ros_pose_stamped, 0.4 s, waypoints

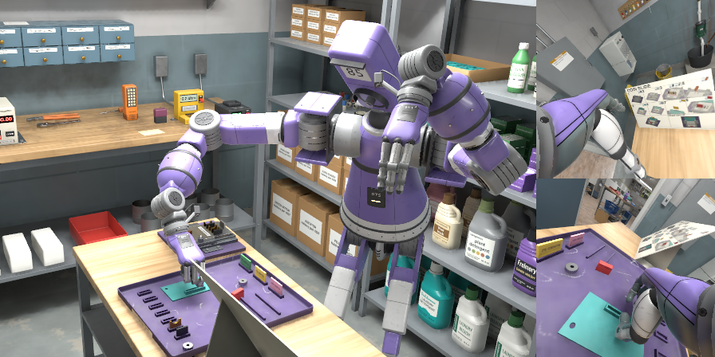R 459 -365 30, 4 6 -100, 56 83 7, 12, tips 17 28 107, 18 66 107, 6 43 75, -10 40 67. L 569 123 454, 0 0 -100, -100 0 0, 96, tips 15 12 123, 21 -106 124, 4 -106 125, -13 -107 122. Base. Camera 1639 303 834, -87 -35 -35, -39 92 4
right_pose: {position: {x: 0.4588, y: -0.3654, z: 0.0304}, orientation: {x: 0.291, y: 0.956, z: 0.032, w: 0.009}}
right_gripper: {position: 0.0118}
right_thumb: {thumb_x: 0.0171, thumb_y: 0.0277, thumb_z: 0.1066}
right_index: {index_x: 0.0176, index_y: 0.0657, index_z: 0.1074}
right_middle: {middle_x: 0.0064, middle_y: 0.0434, middle_z: 0.0747}
right_ring: {ring_x: -0.0101, ring_y: 0.0402, ring_z: 0.0666}
left_pose: {position: {x: 0.5686, y: 0.1232, z: 0.4543}, orientation: {x: 0.706, y: -0.708, z: 0.001, w: 0.001}}
left_gripper: {position: 0.0960}
left_thumb: {thumb_x: 0.0151, thumb_y: 0.0120, thumb_z: 0.1231}
left_index: {index_x: 0.0211, index_y: -0.1057, index_z: 0.1242}
left_middle: {middle_x: 0.0040, middle_y: -0.1062, middle_z: 0.1253}
left_ring: {ring_x: -0.0125, ring_y: -0.1069, ring_z: 0.1215}
base: {forward: 0.0000, left: 0.0000, turn_left: 0.000}

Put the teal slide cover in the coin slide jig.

right_pose: {position: {x: 0.4570, y: -0.3655, z: 0.0056}, orientation: {x: 0.286, y: 0.957, z: 0.037, w: 0.014}}
right_gripper: {position: 0.0120}
right_thumb: {thumb_x: 0.0172, thumb_y: 0.0276, thumb_z: 0.1066}
right_index: {index_x: 0.0172, index_y: 0.0658, index_z: 0.1074}
right_middle: {middle_x: 0.0058, middle_y: 0.0435, middle_z: 0.0740}
right_ring: {ring_x: -0.0101, ring_y: 0.0402, ring_z: 0.0667}
left_pose: {position: {x: 0.5688, y: 0.1230, z: 0.4545}, orientation: {x: 0.707, y: -0.708, z: 0.001, w: 0.002}}
base: {forward: 0.0001, left: 0.0002, turn_left: 0.000}
